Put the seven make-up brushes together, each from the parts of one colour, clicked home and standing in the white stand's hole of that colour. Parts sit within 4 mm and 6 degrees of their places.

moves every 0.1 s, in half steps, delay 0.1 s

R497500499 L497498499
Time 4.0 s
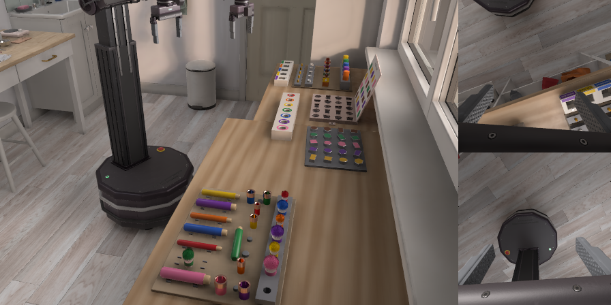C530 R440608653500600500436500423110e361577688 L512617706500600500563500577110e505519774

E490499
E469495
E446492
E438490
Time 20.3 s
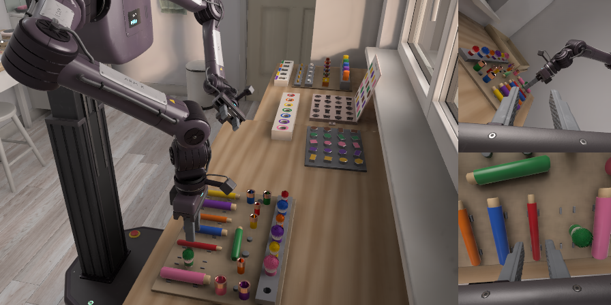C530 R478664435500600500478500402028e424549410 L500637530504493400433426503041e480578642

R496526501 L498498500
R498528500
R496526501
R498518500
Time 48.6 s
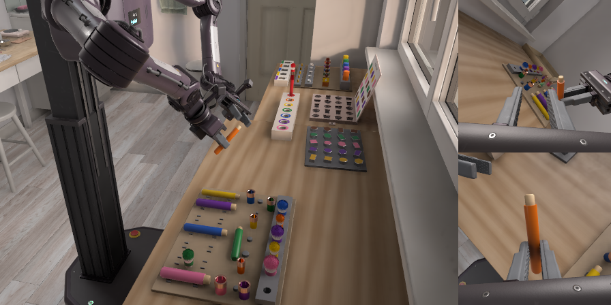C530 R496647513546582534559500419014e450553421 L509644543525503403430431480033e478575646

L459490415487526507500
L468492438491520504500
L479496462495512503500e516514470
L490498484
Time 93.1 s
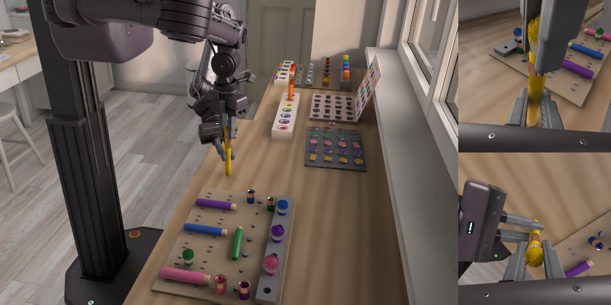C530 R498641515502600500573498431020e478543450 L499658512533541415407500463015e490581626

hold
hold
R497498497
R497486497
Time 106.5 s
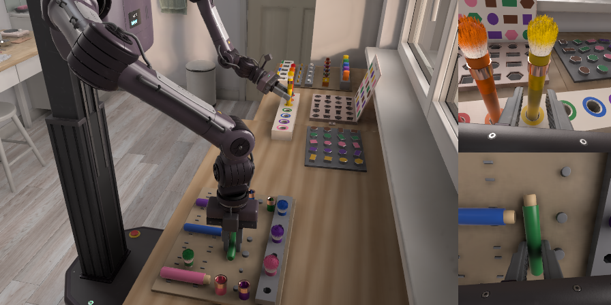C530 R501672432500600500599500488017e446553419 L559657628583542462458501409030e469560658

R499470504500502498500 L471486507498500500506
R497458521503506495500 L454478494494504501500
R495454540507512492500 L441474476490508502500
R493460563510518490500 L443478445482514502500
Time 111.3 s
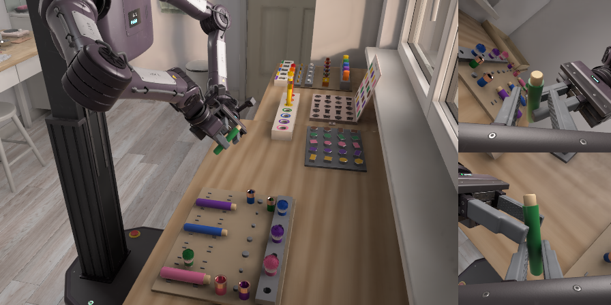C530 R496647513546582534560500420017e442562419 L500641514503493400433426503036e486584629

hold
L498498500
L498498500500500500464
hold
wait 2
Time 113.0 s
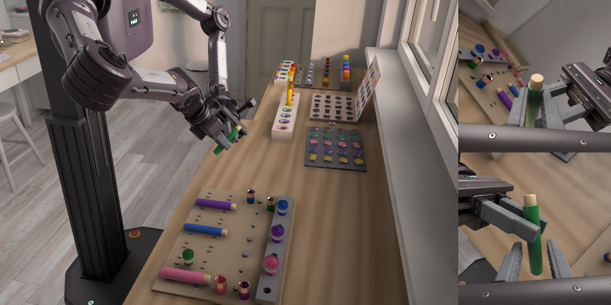C530 R496647513546582534560500420033e442562419 L500641513503493400433426503017e486584628

R492490493
R484480483498500500503
R476476458495498505500
R475482432492496508500e455460473 L496500501502500500500
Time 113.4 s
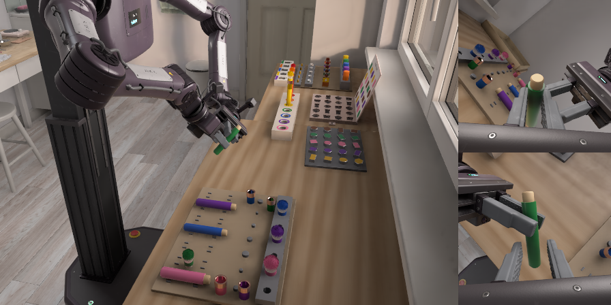C530 R494644510545583533560500420033e440561417 L500641513503493400433426503017e486584628

R476498409488496511500e444460471 L496502499505498495500
R477512397487496513500e444464478 L498506498508494490500
R478518392485496516500e449470483 L498510498511492485500
R480518392485494516500 L498512500516490478500
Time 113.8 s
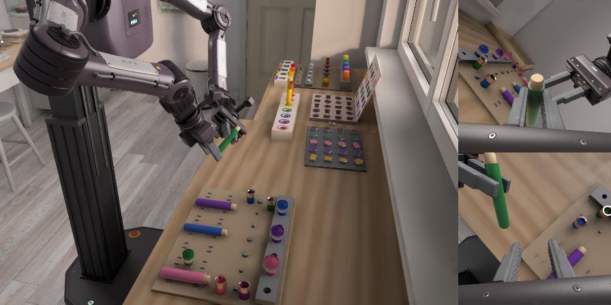C530 R489644489536589527562498422036e428552411 L500642512506497400429429498017e487584629

R480518392485494516500 L498514500519490475500
R480518392485494516500 L498516498521490475500
R480518392485494518500 L498516498521492475500
R480516390485496518500 L496516499523492474500
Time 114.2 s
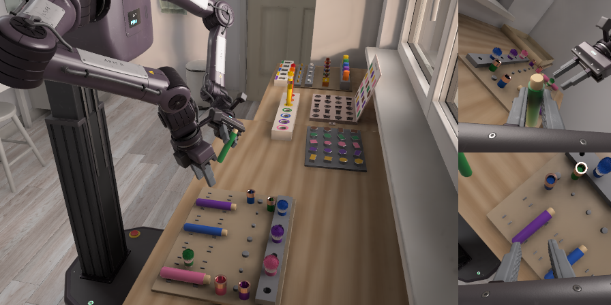C530 R484648464524595518566498425036e417548409 L500646512514510401418445483017e488581629

R480516392485496516500 L498516500523492474500
R480516392485494516500 L498516500523494474500e500498502
R480516392485494516500 L496516501523496476500e500498502
R481516396485494518500 L496516501523496476500
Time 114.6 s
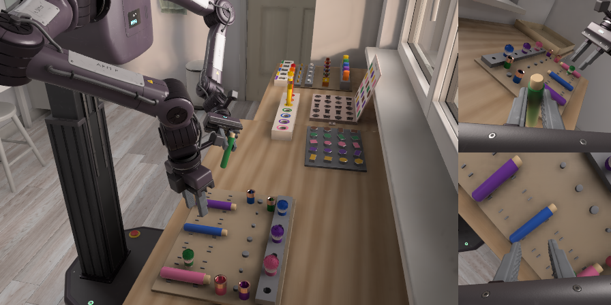C530 R480652440511599509570498428036e412547409 L499650512522524405411466470017e489579630

R483518405487494515500 L498516500525496476500
R487520423490496512500e518498500 L498516500526498478500
R489520451493498508500e523498501 L496516501522498479500
R495514477495498503500e515500501 L497516503518498482500
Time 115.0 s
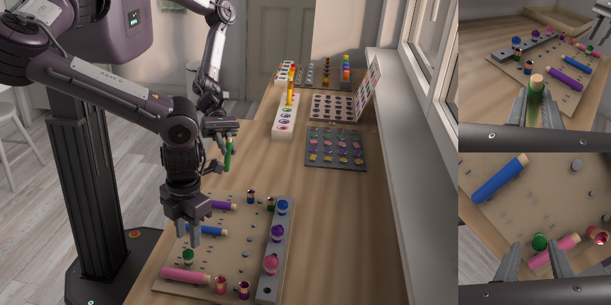C530 R477657420500600501572501431036e415547409 L499654511530537412407489464017e491579629

R496506493 L497518503514500489500
L498518502509500494500e495512495
L498514502e488514503
L498508502e488512503
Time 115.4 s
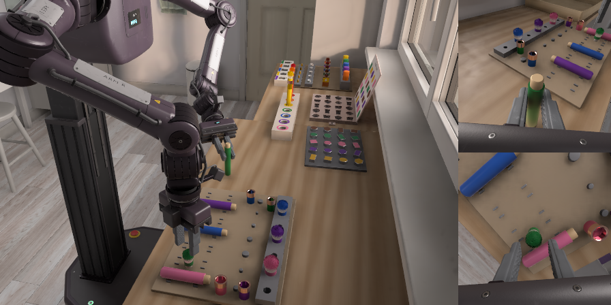C530 R477659418500600500573500432036e416547409 L499658511533542416407500463017e491580627

L498504502
R498500502
hold
hold
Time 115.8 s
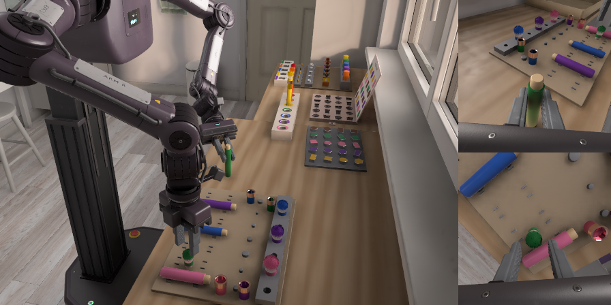C530 R477659418500600500573500431036e416547409 L499659511533543416407500463017e489582627

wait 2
R499496504
L497498503
hold
R498498502
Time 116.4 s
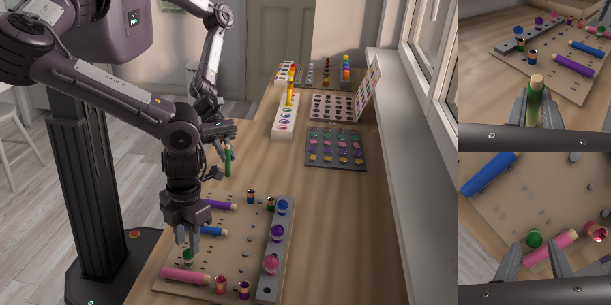C530 R477659418500600500573500431036e416547409 L499659512533542416407500463017e489582627

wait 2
R499508504
R499520504502500500500
R498534502
R498542502
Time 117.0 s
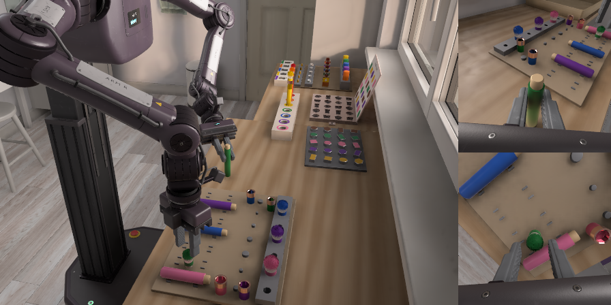C530 R477661419500600500573500431036e417548409 L499659512533542416407500463017e489582627

R498538502
R499526504
R498512502
hold
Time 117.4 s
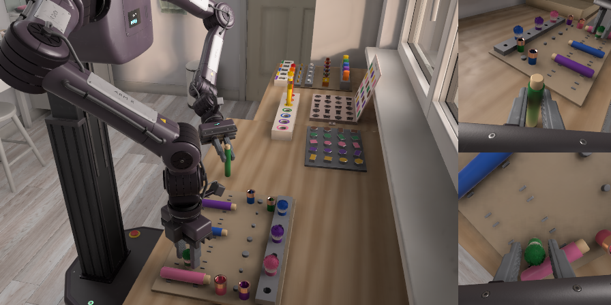C530 R477669419500600501573501431036e421551410 L499659511533543416407500463017e489582627

hold
R498498502500500500464
R498498502
hold
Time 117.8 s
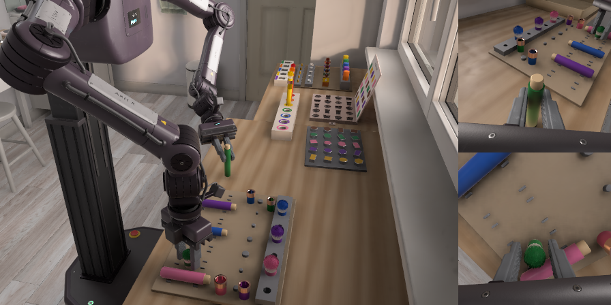C530 R477670419500600501573501431035e421551410 L499659512533542416407500463017e489582627

hold
hold
hold
R498494502
R498482502
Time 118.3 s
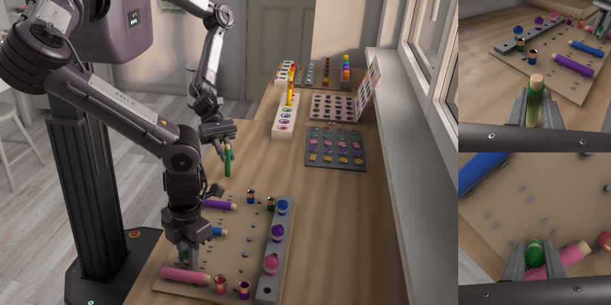C530 R477670419500600501573501431023e421551410 L499659512533542416407500463017e489582627

R501466504
R511452514
R525448527
R541462548
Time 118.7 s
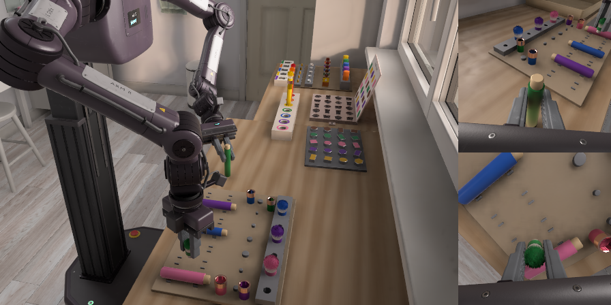C530 R478662421500600501573501431023e419549409 L499658511533542416407500463017e489582627

R559478565 L501500504
R570490575
R570494577e590508527
R570494577
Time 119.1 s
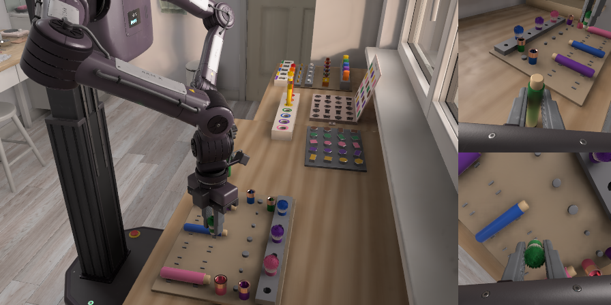C530 R492658435499600501573501431023e430550412 L499659512533542416407500463017e489582627

R570492577
R569494579
R571494579
R570494577498500498500
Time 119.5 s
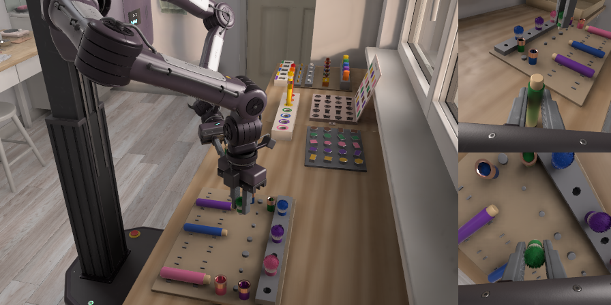C530 R508657452499600501573501431023e449552420 L499659512533542416407500463017e489582628

R570496575
R562500566e568508565
R549506557e557506561
R530508534
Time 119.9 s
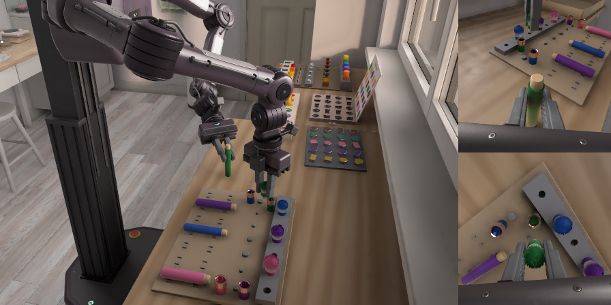C530 R523657467500600500573500431022e464554433 L499659512533542416407500463017e489582628

R514510515
R503506503
hold
hold
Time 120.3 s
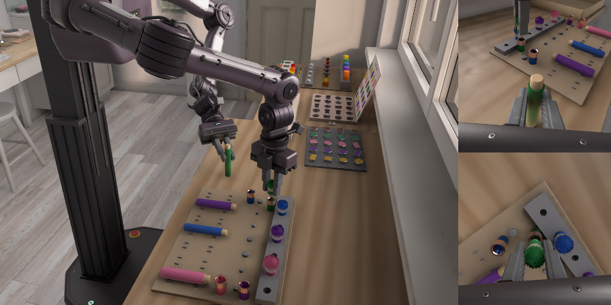C530 R527659471500600500573500431022e469556439 L499659512533542416407500463017e489582628

hold
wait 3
R498500498
hold
hold
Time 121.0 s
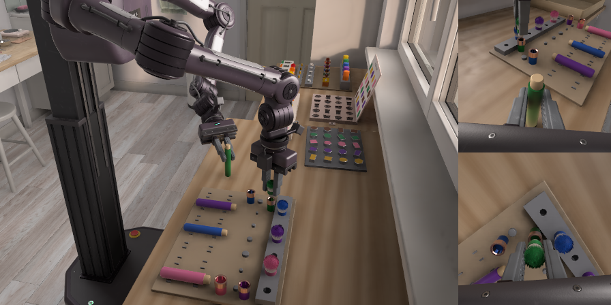C530 R527659471500600500573500431022e469556438 L499659512533542416407500463017e489582628

hold
R498500500
R498502500
R498508500
R498512500
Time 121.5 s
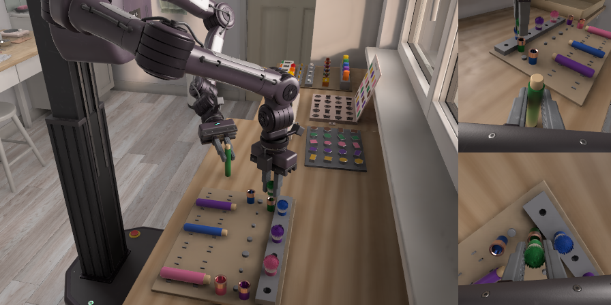C530 R527660470500600500573500431022e469556439 L499659512533542416407500463017e489582628

R498516500
R498520500
R496522501
R496522499
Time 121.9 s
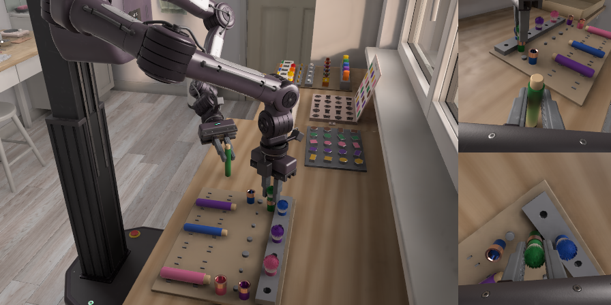C530 R527664471500600500573500431022e469558440 L499659512533542416407500463017e489582628

R494526499
R493532497500500502500
hold
hold
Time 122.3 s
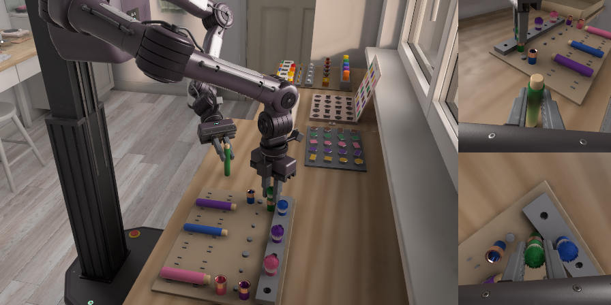C530 R527664471500600500573500431022e470559441 L498658512533542416407500463017e489582627

hold
hold
R493512497
R496494499
R496478499
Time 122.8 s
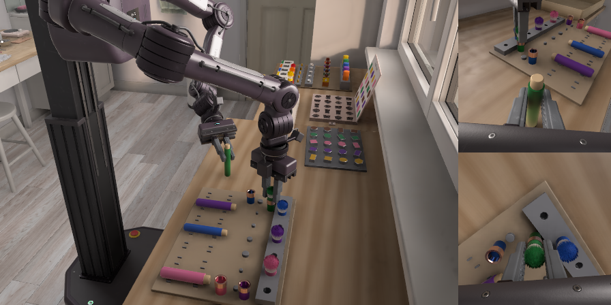C530 R527664471500600500573500431022e470559440 L499659512533542416407500463017e489582627

R495462503
R485446516
R475438528
R466444549
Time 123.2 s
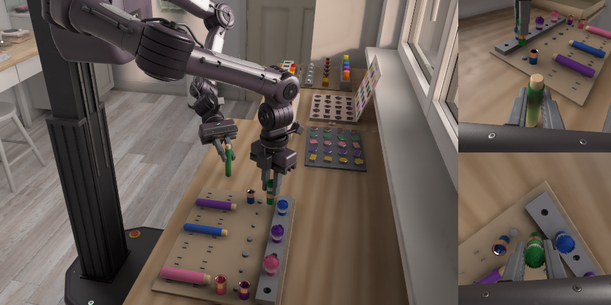C530 R526657472500600500573500431022e468556438 L499659512533542416407500463017e489582628

R457456565e507484505
R451462574e510480508
R448462579e518470516
R446462580e524464525 L498498500
